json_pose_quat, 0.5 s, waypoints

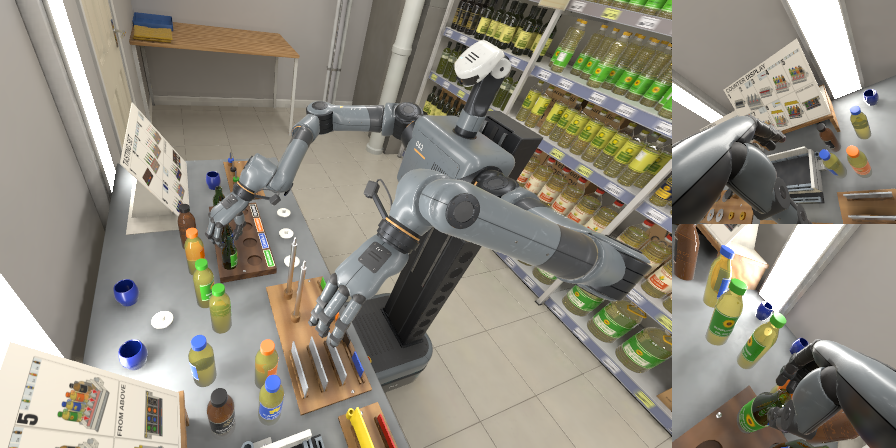R 696 -57 136, 2 1 -100, 94 35 2, 29, tips 17 24 123, 26 69 125, 6 70 125, -13 40 67. L 559 377 372, 0 0 -100, -91 -42 0, 96, tips 17 13 122, 29 -106 123, 6 -107 125, -18 -107 121. Base. Camera 763 644 815, -38 -67 -64, -92 36 17
{"right": {"position": [0.696, -0.057, 0.136], "rotation": [0.006, 0.571, 0.821, 0.008], "gripper": 0.029, "thumb": [0.017, 0.024, 0.123], "index": [0.026, 0.069, 0.125], "middle": [0.006, 0.070, 0.125], "ring": [-0.013, 0.040, 0.067]}, "left": {"position": [0.559, 0.377, 0.372], "rotation": [0.000, -0.842, 0.539, -0.001], "gripper": 0.096, "thumb": [0.017, 0.013, 0.122], "index": [0.029, -0.106, 0.123], "middle": [0.006, -0.107, 0.125], "ring": [-0.018, -0.107, 0.121]}, "base": [0.000, 0.000, 0.000]}

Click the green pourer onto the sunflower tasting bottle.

{"right": {"position": [0.692, -0.066, 0.176], "gripper": 0.035, "thumb": [0.017, 0.021, 0.123], "index": [0.026, 0.072, 0.125], "middle": [0.006, 0.073, 0.125]}, "left": {"position": [0.558, 0.377, 0.372], "rotation": [0.001, -0.842, 0.539, 0.001]}}
